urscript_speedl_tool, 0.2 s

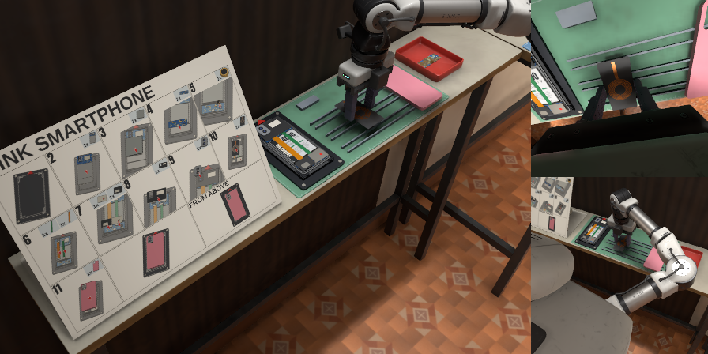R 198 740 877, 0 100 0, 76 0 65, 49. Base. Camera 783, 0 74 68, 100 -1 0

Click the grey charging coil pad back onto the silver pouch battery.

speedl(in_tool([0.040, -0.227, -0.014, 0.00, 0.00, 0.00]), a=5)
rq_move(152)
set_base([0.000, 0.000, 0.00])
